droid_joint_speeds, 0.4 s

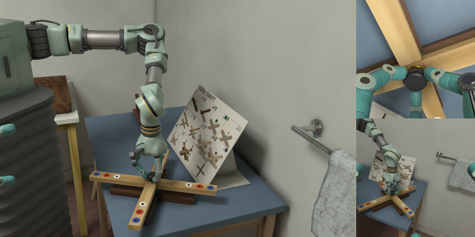R joints 14 29 27 134 -105 95 -119, 390 -200 1168, 43 90 -7, 82 -42 -39, 142, tips 0 -82 147, 71 41 147, -71 41 147. L joints 93 40 -123 106 -117 70 -107, 462 225 864, 1 0 -100, -90 -43 -1, 26, tips 0 21 146, 18 -11 146, -18 -10 146. Torso joints 419. Base. Camera 929 -555 1477, -40 82 -42, 89 45 2

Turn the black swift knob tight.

[0.00, 0.00, 0.00, 0.00, 0.00, 0.00, 0.00, 0.00, 0.000, 0.000, 0.000, 0.000, 0.000, 0.000, 0.000, 0.000, 0.000, 0.02, -0.01, -0.03, 0.00, 0.02, -0.03, -0.24, 0.92, 0.000, 0.000, 0.000, 0.000, 0.000, 0.000, 0.000, 0.000, 0.000, 0.000, 0.000, 0.000, 0.000]
